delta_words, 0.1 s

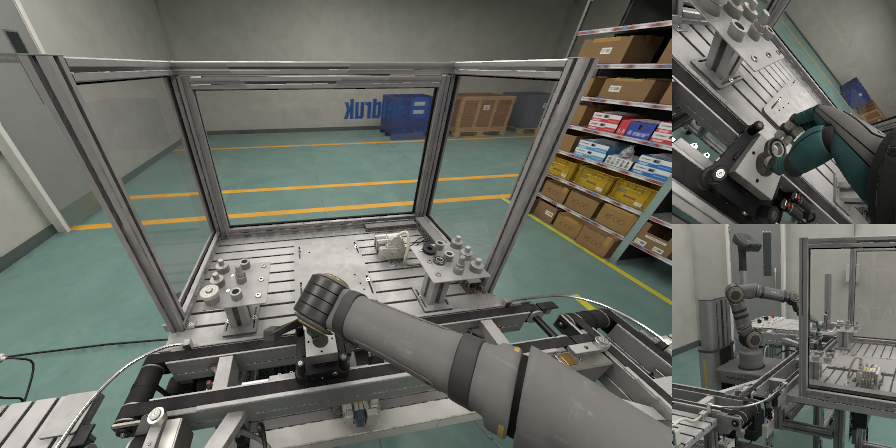R -45 452 332, -1 100 0, -15 0 99, 26, tips 13 19 105, 21 57 105, 6 58 105. Base. Camera 571, 0 53 85, 100 0 0

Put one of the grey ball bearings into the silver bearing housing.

R right 11 down 20 near 7 tipaway 0 close 15t501509498i499496499m500496499
